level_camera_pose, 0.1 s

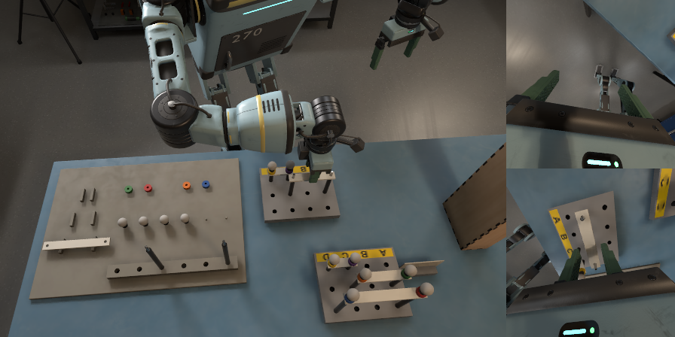R 152 778 475, 0 100 0, 7 0 -100, 38. L 396 694 802, 0 100 0, -90 0 -44, 110. Base. Camera 923, 0 85 53, 100 0 0
R538694369500600500507500400038 L599674450500600500410500456110 B500500500

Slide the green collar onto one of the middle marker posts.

R528690369500600500501500400042
